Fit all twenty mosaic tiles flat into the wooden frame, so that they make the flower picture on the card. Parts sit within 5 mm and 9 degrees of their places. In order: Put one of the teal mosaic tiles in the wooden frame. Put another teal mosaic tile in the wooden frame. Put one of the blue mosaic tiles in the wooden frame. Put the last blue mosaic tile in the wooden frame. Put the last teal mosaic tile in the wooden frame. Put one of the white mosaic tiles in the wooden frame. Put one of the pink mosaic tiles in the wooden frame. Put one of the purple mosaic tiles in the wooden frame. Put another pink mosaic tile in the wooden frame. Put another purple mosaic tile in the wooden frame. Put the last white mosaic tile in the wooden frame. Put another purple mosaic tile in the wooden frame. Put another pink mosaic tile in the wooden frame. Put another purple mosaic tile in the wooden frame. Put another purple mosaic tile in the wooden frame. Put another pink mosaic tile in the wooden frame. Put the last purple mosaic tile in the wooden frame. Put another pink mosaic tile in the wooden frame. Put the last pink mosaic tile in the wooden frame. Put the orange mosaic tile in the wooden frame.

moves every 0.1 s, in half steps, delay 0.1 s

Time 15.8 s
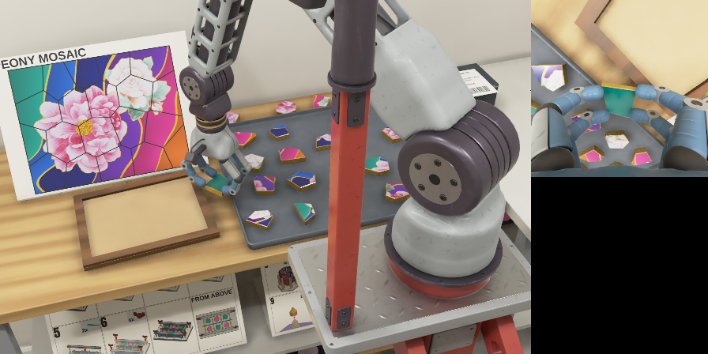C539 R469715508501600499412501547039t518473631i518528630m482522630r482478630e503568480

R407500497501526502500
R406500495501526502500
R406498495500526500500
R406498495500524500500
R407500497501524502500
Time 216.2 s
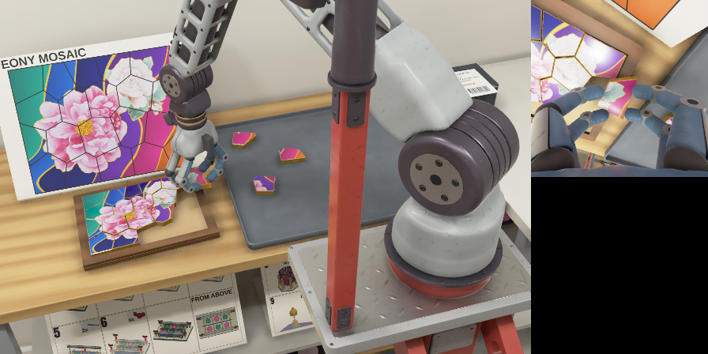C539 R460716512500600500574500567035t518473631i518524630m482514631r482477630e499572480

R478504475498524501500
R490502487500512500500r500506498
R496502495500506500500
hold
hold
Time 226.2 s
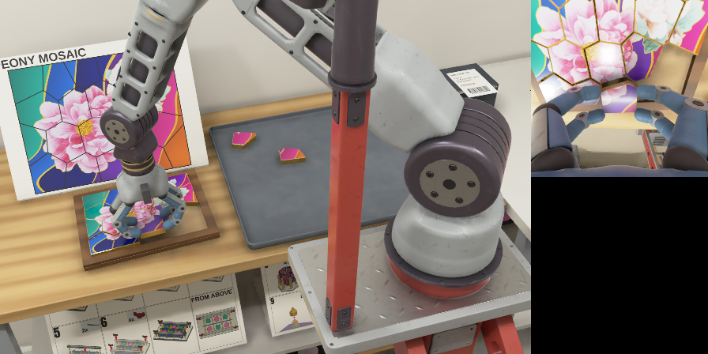C539 R439717479500600500595500530044t518470631i518529630m482528630r482471630e485573459

hold
R500500500
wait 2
R501502502
R501506502
R501508502
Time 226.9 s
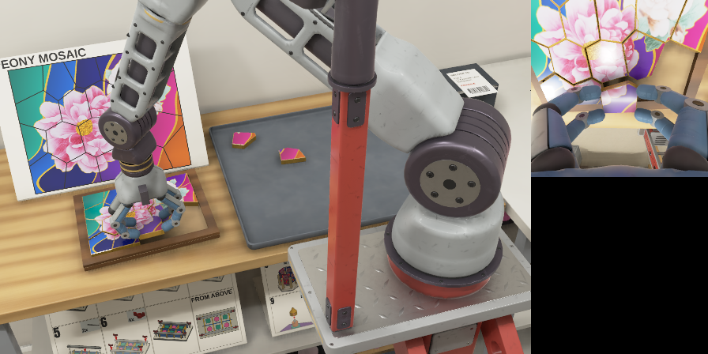C539 R439717479500600500596500529044t518470631i518529630m482528630r482471630e485573459

R500508500
R500508500
R498508501
R497508503
R497508503
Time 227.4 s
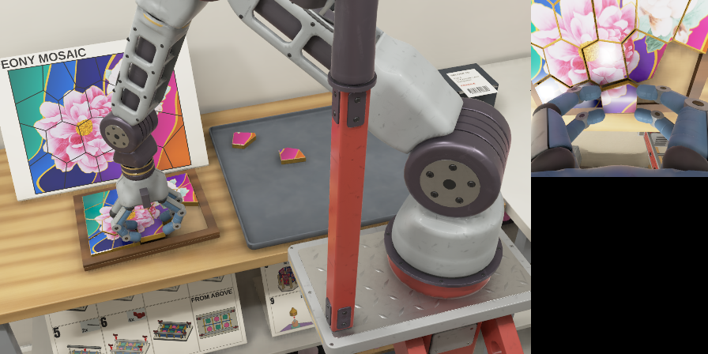C539 R439719479500600500596500529044t518470631i518529630m482528630r482471630e484575460

R499510503
R500508500
hold
hold
hold
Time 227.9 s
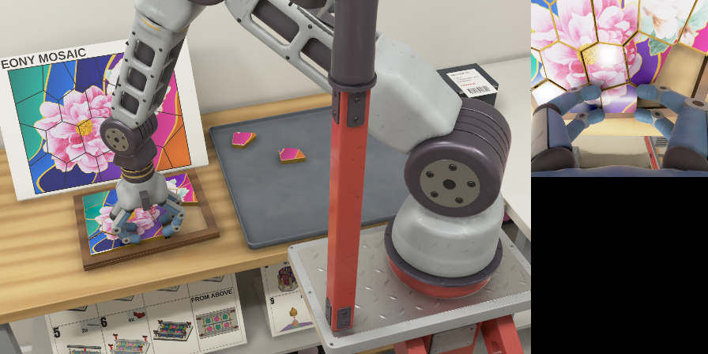C539 R439721480500600500596500529044t518470631i518529630m482528630r482471630e483576460

R501500502t500503499i500495498m500493497r500507497
Rt500501500i500498500m500497499r500503499
Rt500499500i500501500m500501500r500499500
hold
Rt500498500i500502500m500502500r500498500
Rt500498500
Rt500496502i500504503m500504502r500496502
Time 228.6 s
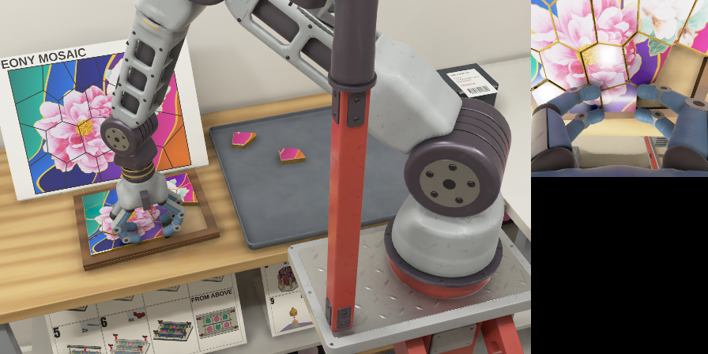C539 R439721480500600500596500529046t518468631i518530630m482529630r482470630e483576461

Rm500504503r500496503
Rt500497502i500503503
Ri500503503m500502502r500497503
Rt500498501
R502502499
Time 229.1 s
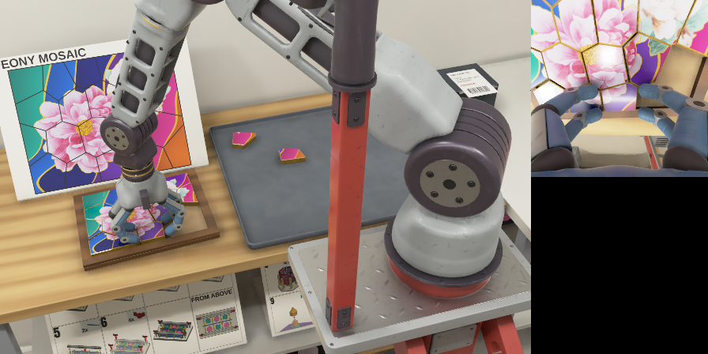C539 R439720480500600500596500529052t518465633i518533633m482534633r482467633e484576460

R502502499t500499501i500503502r500497502
R502498499t500500501i500503502r500497502
R504494500500498500500i500503502
R515488504500490500500r500498501
R529482511500478500500t500501500i500500499r500500499
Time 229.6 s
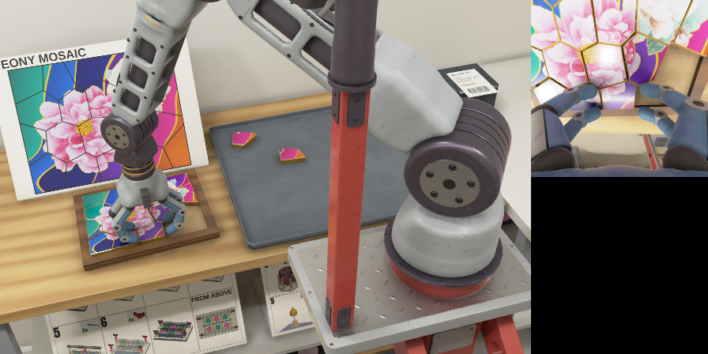C539 R439719480500600500595500531056t518464634i518536635m482534634r482464635e484575460

R554478525500460500500r500501499
R576476535500444500500i500499499
R590478548500430500500
R597482558500422500500
R596490570500418500500
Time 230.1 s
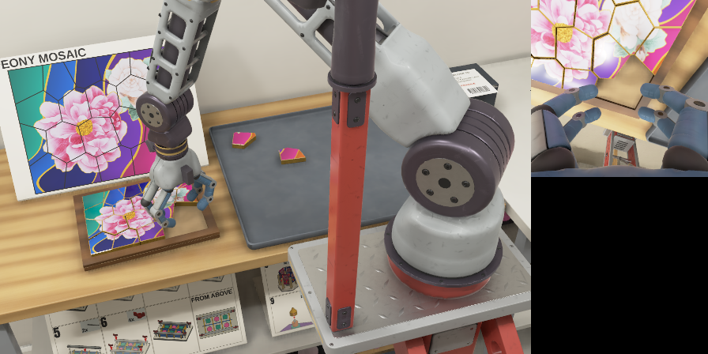C539 R456714489500600500572500569054t518465634i518535634m482534634r482465634e493567465

R590494577500418500500
R580500585501418497500
R571500594501418497500
R557500602502418499500
R547500608500418500500
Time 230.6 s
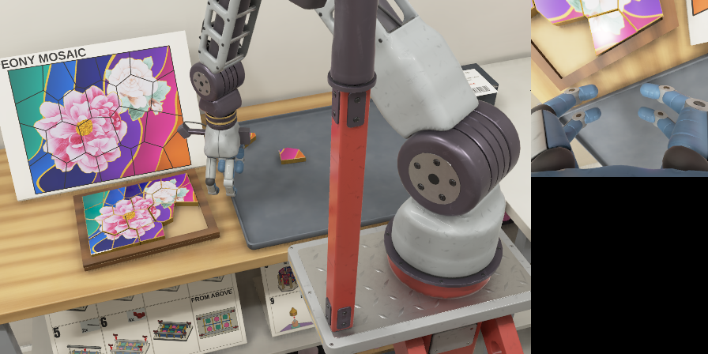C539 R477712510500600500508500600054t518465634i518535634m482534634r482465634e507564479

R535502611500418500500
R524504616502418499500
R511508617502418499500
R500512616502418499500
R492514608502424499500
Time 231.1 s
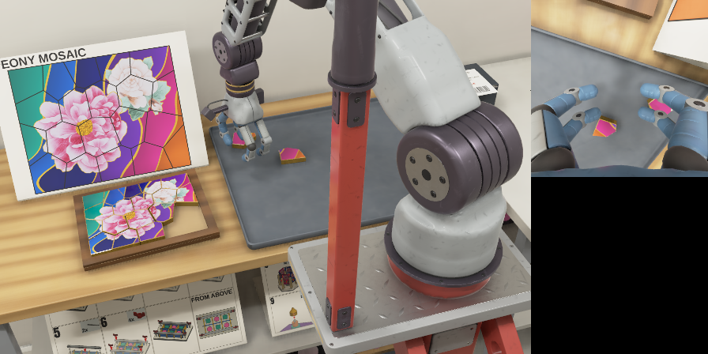C539 R484714539500600499440500580054t518465634i518535634m482534634r482465634e515571494

R488514594502432499500
R487514571500450500500
R490514548500466500500
R495510524
R499508509502494499500
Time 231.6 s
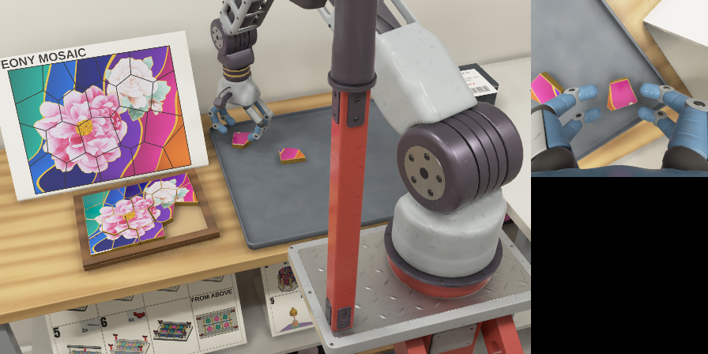C539 R482717559500600499410501543054t518465634i518535634m482534634r482465634e515584504

hold
hold
hold
R498508501
R498518501500498500500
R500526500
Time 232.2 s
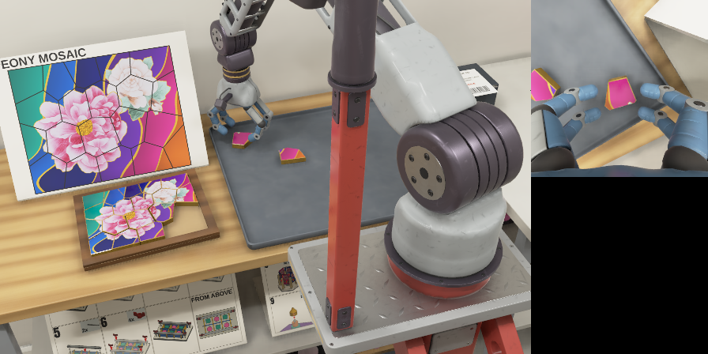C539 R482718559501600500410501543054t518465634i518535634m482534634r482465634e515585504

R500526500
R500520500
R500510500
R500504500
hold
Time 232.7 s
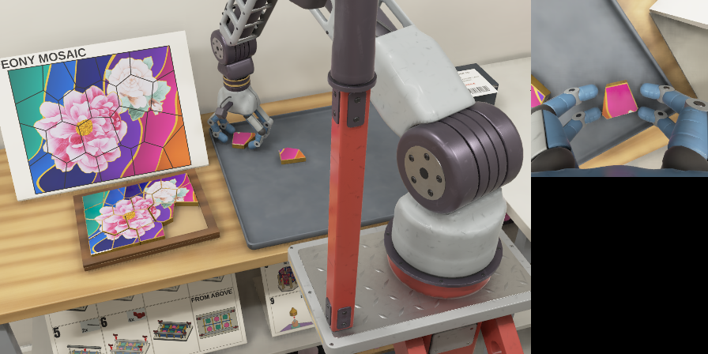C539 R482724559501600500409501542054t518465634i518535634m482534634r482465634e514589506

hold
hold
Rt500503496i500496496m500497497r500504496
Rt500505496i500495496m500495497r500505496
Ri500495497r500505497
Ri500496499m500496499r500504499
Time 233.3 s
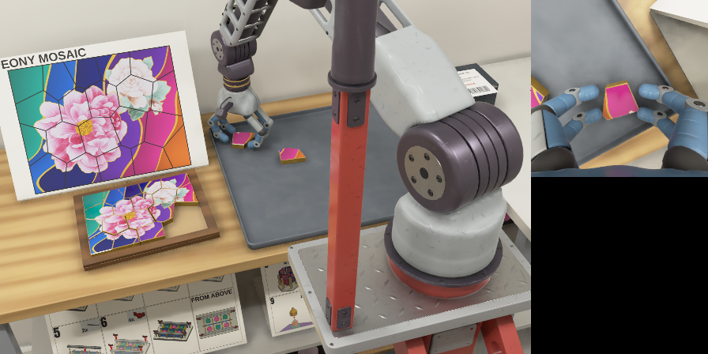C539 R482724559501600500409501542048t518468631i518532632m482532632r482468632e514589506

Rt500501500i500495500m500501500r500499500
Rt500501500i500495500m500502500
Rt500502500i500495500
Rt500505500i500495500
Rt500505500i500495500m500501500
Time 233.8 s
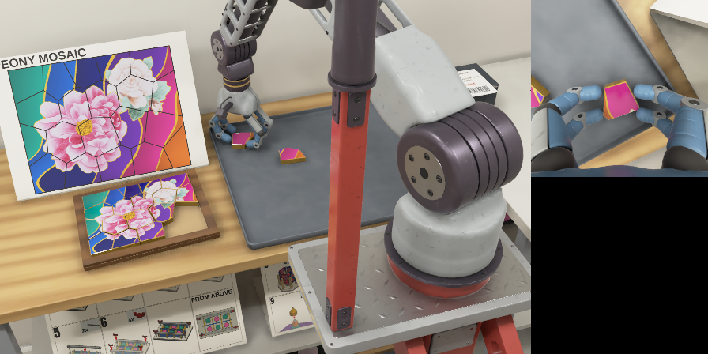C539 R482724559501600500409501542038t518471630i518525631m482531631r482468631e514589506

Rt500504500i500495500
Ri500495500
Rt500499499i500498498m500498499r500502499
Rt500501498i500494497m500494498r500506498
Rt500504498i500492496m500491497r500509497
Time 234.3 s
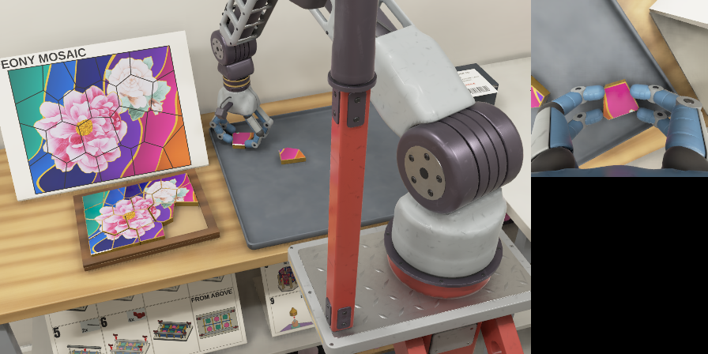C539 R481724559501600500409501542031t518474630i518521631m482531631r482469630e514589506

Rm500492498
Rt500503499i500494498m500494499r500505499
Ri500496498m500496499r500504500
hold
hold
Rt500502499
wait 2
R500496500
R502490499
R502482499
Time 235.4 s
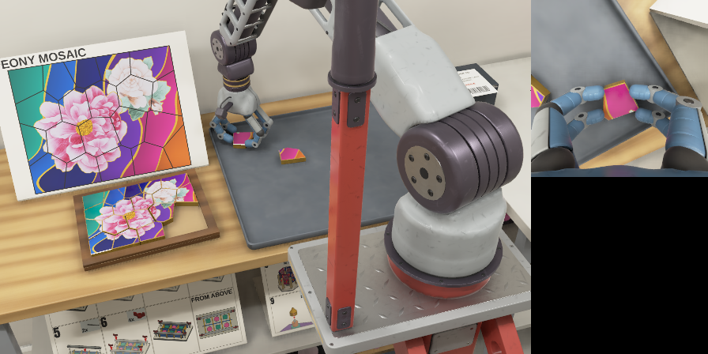C539 R482724559501600500409501542030t518474630i518520630m482530630r482470630e514589506

R501476497
R502472488
R505472476
R510474458
R514478442
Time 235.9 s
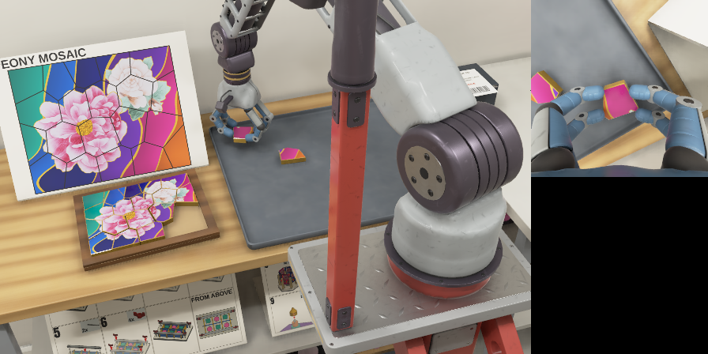C539 R482718557501600500409501542030t518474630i518520630m482530630r482471631e515583503

R512486427500502500500
R509494420
R505498415
R498500414
R490500415
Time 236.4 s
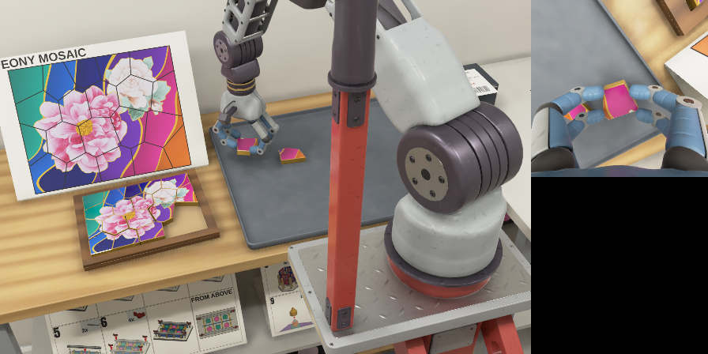C539 R485715538500600500410500543030t518474630i518520630m482530630r482471631e515573495

R481500417
R471500419
R464500422498502501500
R456500428
R449502433
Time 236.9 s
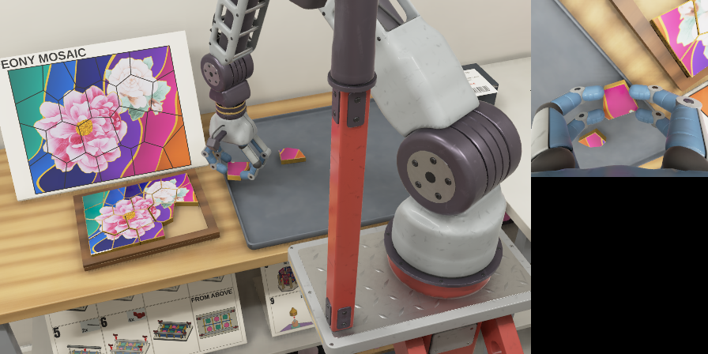C539 R479714517501600500410500543030t518474630i518520630m482530630r482471631e509567485

R441504438
R438506442
R434506448
R434506454
R443504464500502500500
